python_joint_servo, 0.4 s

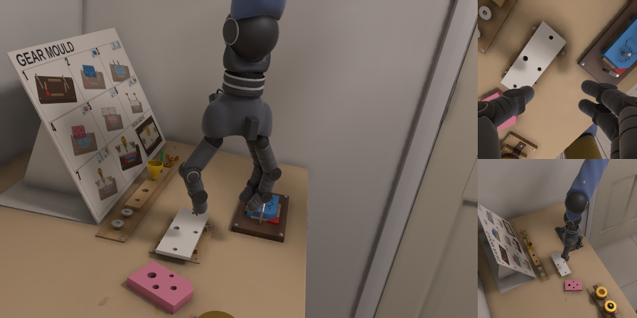R joints 107 34 -122 105 -66 8 -80, 749 -202 910, -1 -1 -100, -52 -86 2, 66, tips 0 -45 177, 15 43 178, -15 43 178. Torso joints 717. Base. Camera 438 355 1243, 44 -81 -38, -84 -53 16
arm.servo_j([1.863, 0.599, -2.124, 1.834, -1.159, 0.134, -1.403])
arm.gripper.move(0.066)
arm.move_thumb(0.000, -0.045, 0.177)
arm.move_index(0.015, 0.043, 0.178)
arm.move_middle(-0.015, 0.043, 0.178)
torso.move(0.717)
base.move(0.000, 0.000, 0.000)

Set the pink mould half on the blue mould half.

arm.servo_j([1.835, 0.424, -2.108, 1.811, -1.108, 0.124, -1.647])
arm.move_index(0.015, 0.044, 0.178)
arm.move_middle(-0.015, 0.044, 0.178)
